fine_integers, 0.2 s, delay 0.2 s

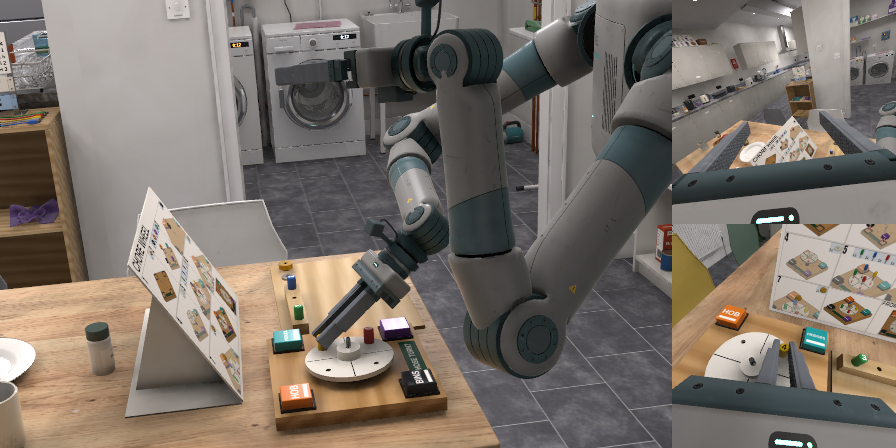R 611 86 67, 73 27 -63, 34 -94 -1, 16. L 573 207 539, 70 -70 -14, -71 -70 -10, 128. Base. Camera 484 1402 738, 7 -94 -33, -100 -5 -6
61090,8643,6689,-26621,-4524,-12630,1620,57297,20693,53864,18921,-8984,17111,12800,0,0,0

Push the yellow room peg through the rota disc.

61335,8488,6865,-26607,-4557,-12736,3269,57291,20671,53882,18943,-9010,17101,12800,-14,-4,1
